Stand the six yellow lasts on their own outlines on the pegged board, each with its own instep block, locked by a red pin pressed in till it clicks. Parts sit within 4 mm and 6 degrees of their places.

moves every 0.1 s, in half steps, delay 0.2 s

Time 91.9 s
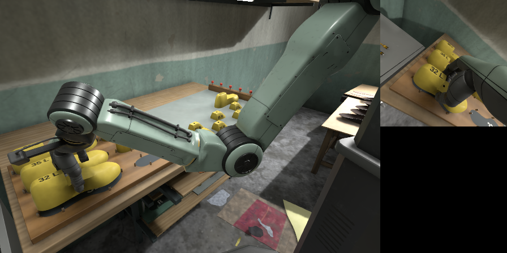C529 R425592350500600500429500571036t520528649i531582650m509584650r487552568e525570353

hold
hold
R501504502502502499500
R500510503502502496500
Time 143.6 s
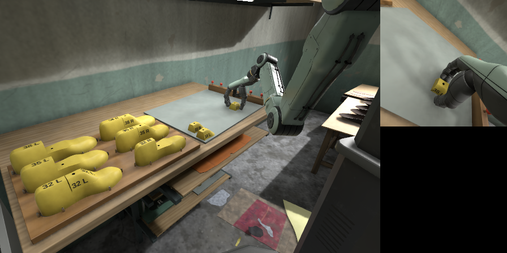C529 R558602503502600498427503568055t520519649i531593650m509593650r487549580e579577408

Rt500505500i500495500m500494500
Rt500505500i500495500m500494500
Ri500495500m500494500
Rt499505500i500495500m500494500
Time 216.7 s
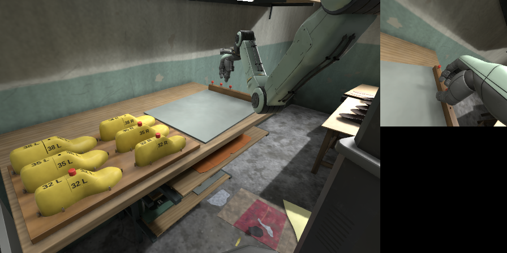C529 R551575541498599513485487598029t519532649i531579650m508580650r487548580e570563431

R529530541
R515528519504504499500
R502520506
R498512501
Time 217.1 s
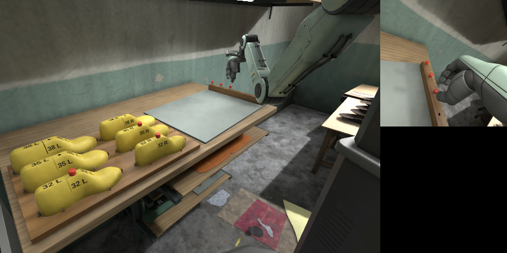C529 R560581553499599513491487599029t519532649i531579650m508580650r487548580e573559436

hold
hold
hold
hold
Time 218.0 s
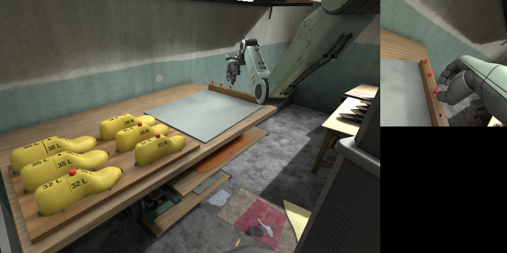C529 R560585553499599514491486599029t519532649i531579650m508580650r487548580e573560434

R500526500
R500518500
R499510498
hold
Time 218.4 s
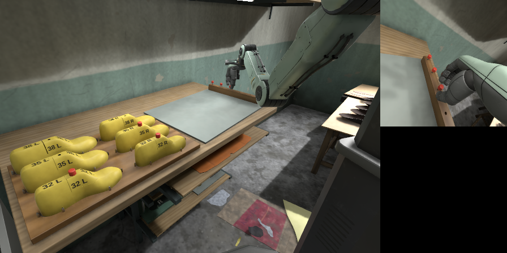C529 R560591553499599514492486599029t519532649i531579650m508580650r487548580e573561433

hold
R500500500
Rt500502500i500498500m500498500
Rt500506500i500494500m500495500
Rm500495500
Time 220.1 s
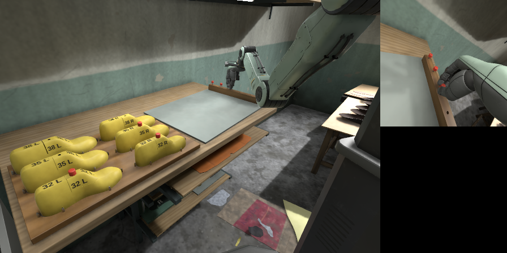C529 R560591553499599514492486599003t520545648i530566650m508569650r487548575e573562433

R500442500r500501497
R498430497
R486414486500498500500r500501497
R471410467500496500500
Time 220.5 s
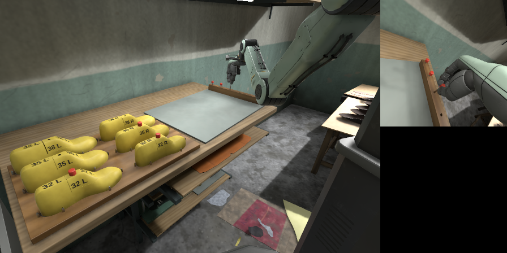C529 R560579553499599514492486599003t520545648i531566650m509569650r487549571e573559436

R449434438499492498500r500501497
R426464413497490500500
R415488399497490500500
R413498396497488500500r500502499
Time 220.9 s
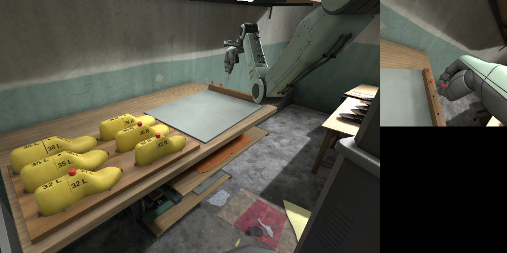C529 R549565540498599515487485598003t520545648i531566650m509569650r487550568e568561433

R413502396497488500500
R413502396498488501500
R413504396498488501500
R413502396497488500500
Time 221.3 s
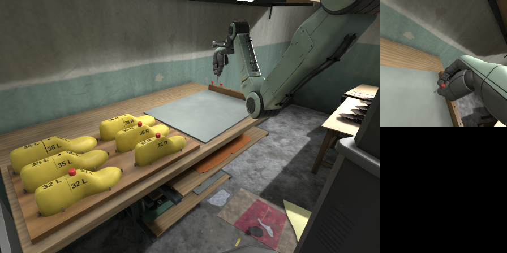C529 R530564518497599515478485596003t520545648i531566650m509569650r487552567e561570420

R413502396497488500500
R413502396497488500500
R414502397496488501500
R414502397497488500500
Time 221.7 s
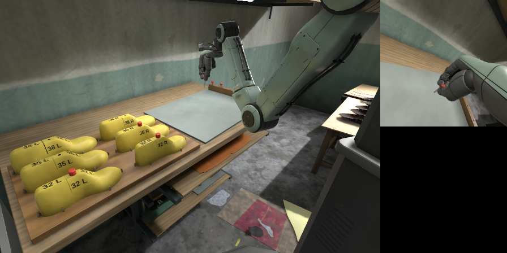C529 R512565495496599515470485594003t520545648i531566650m509569650r487552567e555575407

R413502396497488500500
R410502395498488501500t501523491
R413502396498488501500
R414502397497488500500
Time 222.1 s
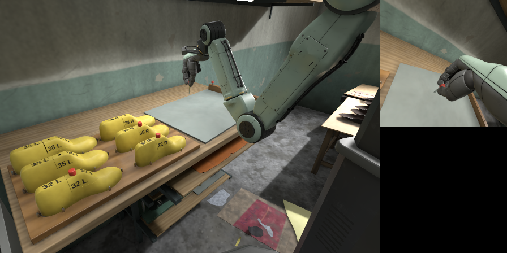C529 R492565472495599514462485591003t520545648i531566650m509569650r487552567e550577397

R414500397497488500500
R414500397498488501500
R413500396498488501500
R414500397497488500500
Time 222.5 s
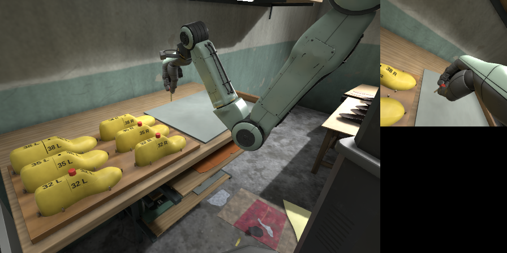C529 R474565449494599513455485588003t520545648i531566650m509569650r487552567e543577388

R414500397498488501500
R415502399498488501500
R415500399498488501500t501523491i498489496
R415498399498488501500
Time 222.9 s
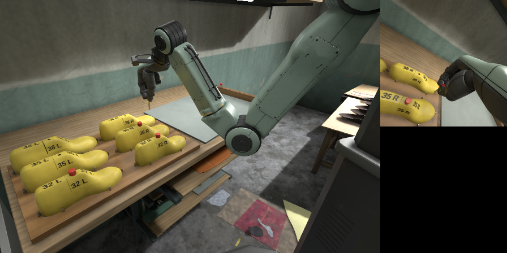C529 R454565427493599512447486584003t520545648i531566650m509569650r487552567e535575380

R414500397498488501500
R414500397500488500500
R414500397500488500500
R415498399498488501500
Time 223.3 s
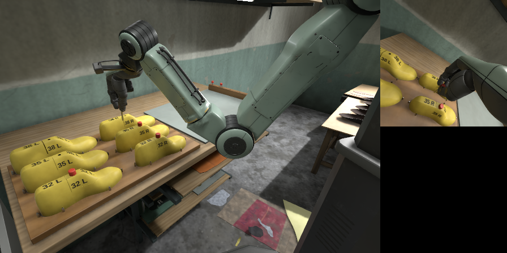C529 R435565404492599512440486579003t520545648i531566650m509569650r487552567e525571372

R415498399498488501500
R418500402498490501500
R428504412500490503500
R440506427500490503500
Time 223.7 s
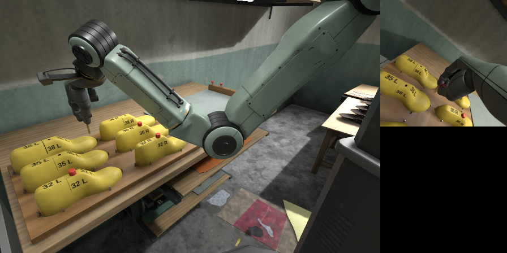C529 R417565381492599511434487574003t520545648i531566650m509569650r487552567e514563362

R459510451
R476514473497496502500
R489514489
R496508498
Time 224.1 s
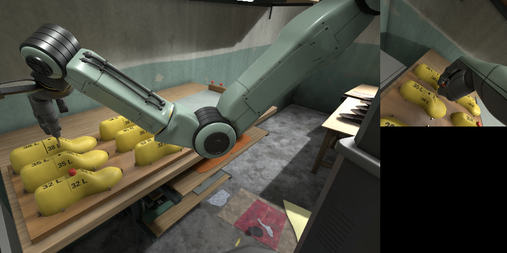C529 R407567369491599510431486571003t520545648i531566650m509569650r487552567e509559357

hold
hold
R501500502m498486493
hold
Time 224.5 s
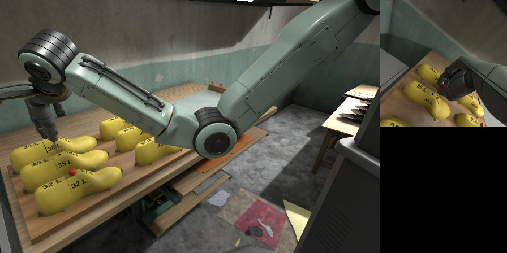C529 R406568369490599510430486570003t520545648i531566650m509569650r487552567e509559357

hold
hold
hold
R498504501499500496500
R497510500499500493500
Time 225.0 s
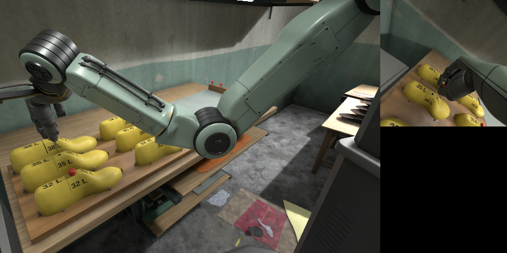C529 R406568369490599510430486570003t519545648i531565650m507569650r487552567e510559357

R497514500498500494500
R499516498
R500516500
R500518500
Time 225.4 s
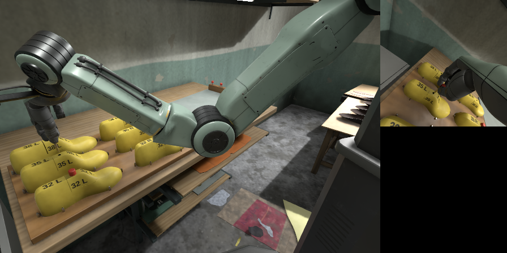C529 R406571369494599509430490571002t519545648i531565650m507569650r487552567e509558357

R500522500
R501526502
R501528502
R500528500
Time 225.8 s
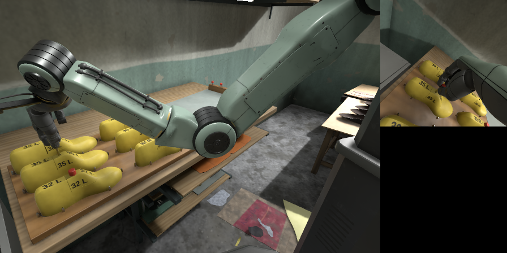C529 R406575369494599508430490571002t519545648i531565650m507569650r487552567e510560358

R500530500
R500528500500500497500
R500528500
Rt500522491
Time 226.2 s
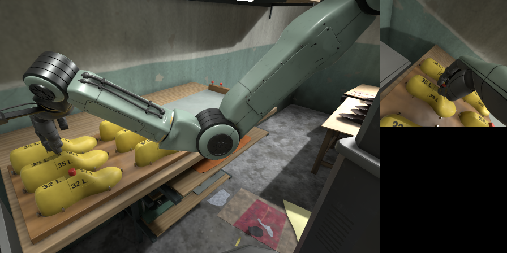C529 R406579369493599509430489571002t519545648i531565650m507569649r487552567e511561358

hold
hold
R501504502t500517494i498493497m500490495
R501500502t500506498i499498499m500496498
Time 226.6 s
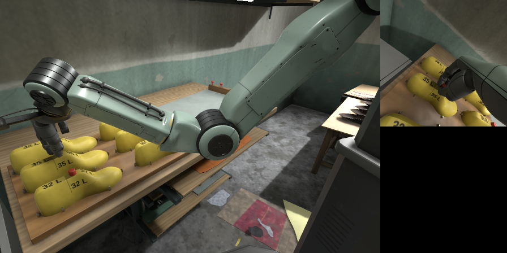C529 R406581369494599509430490571002t519545648i531564650m507569649r487552567e511561358

R500500500t500499500i500501500m499500500
R500498500m500501500
R500480500i500501500
R497464505t500499500i500501500m501501500
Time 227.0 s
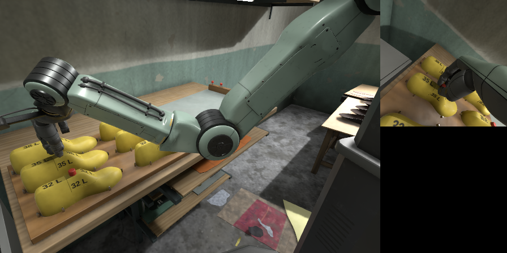C529 R406581369495599509430490571005t519544648i531566650m506570650r487552567e511561358

R485466520t500497500i500503500m500502500
R475484533t500493500i500509500m500506500r500498504
R479506524t500492500i500511500m501508500r500498506
R491522512r500499506
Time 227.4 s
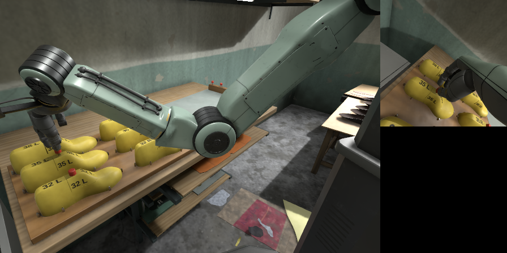C529 R404575372495599509430490571010t519542648i531568650m507572650r487552567e507558359

R502526499t501496500m501502500r500499507
R506530495t501496501r500499506
Rt501495501r500498505
R502518499t500494502
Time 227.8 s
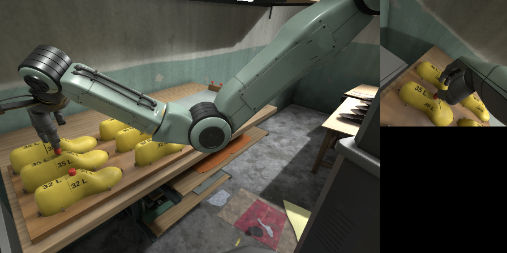C529 R402578374494600508430490571022t519537647i531578650m508579650r487550576e508558360

Rt500493502
Rt500492502
R502512499t500490502i500501500m500501500
R503496500t500489502
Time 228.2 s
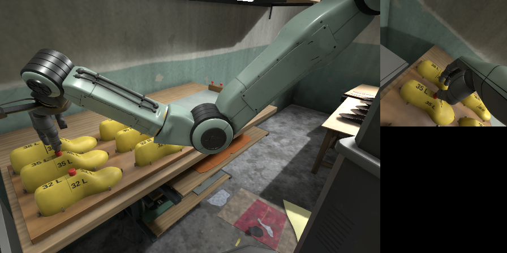C529 R402578374494600508430490571022t519538648i531578650m508579650r487548579e508558360

R509478508t500489502
R531474539501504502500
R557482572501508502500t500503500
R574492594500510500500t500505499
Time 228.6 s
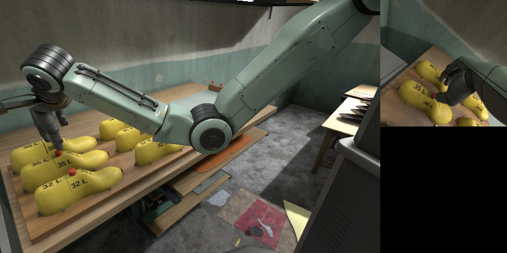C529 R405575377494599509431490571033t519527650i531579650m508579650r487548579e509559361

R579496603500510500500t500505499
R578500606502510499500
R579502603502510499500
R582502604502510499500
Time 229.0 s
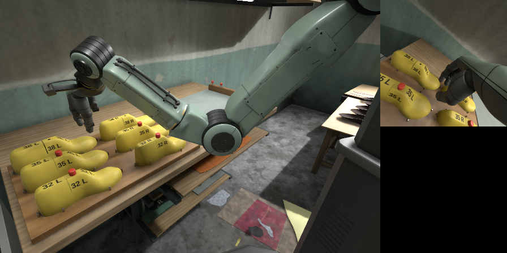C529 R421574399494599509436489576028t520532649i531579650m508579650r487548579e519567370

R580500605502510499500
R580500605502512499500
R580500605500512500500
R580500605500510500500
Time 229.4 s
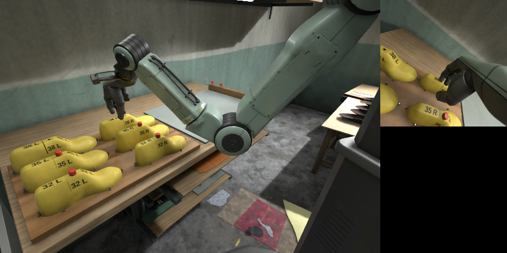C529 R439574422495599510442489581028t520532649i531579650m508579650r487548579e529573379

R579500603502510499500
R579500603502510499500
R579500603503510500500
R579500603503512500500
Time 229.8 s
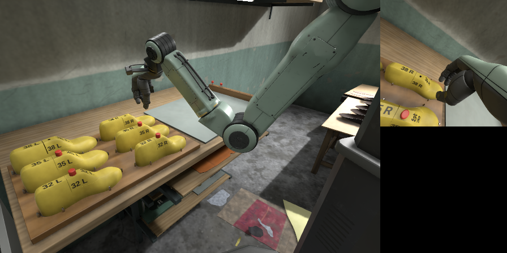C529 R456574445495599510448489585028t520532649i531579650m508579650r487548579e538575387

R579500603502512499500
R579500603502510499500
R579500603503510500500
R579500603503510500500
